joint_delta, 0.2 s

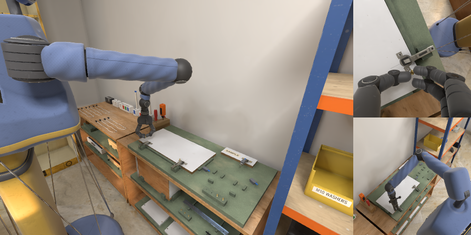R joints 84 10 -114 104 -69 -7 20, 574 75 89, -8 -4 -100, -95 30 7, 2, tips 0 -13 158, 15 12 160, -15 10 159. Torso joints 850. Base. Camera 134 -1008 751, 51 76 -40, 83 -56 -1

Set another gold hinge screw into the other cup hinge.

R489496496481508495487499t500501500i500499500m500501500 B500500500
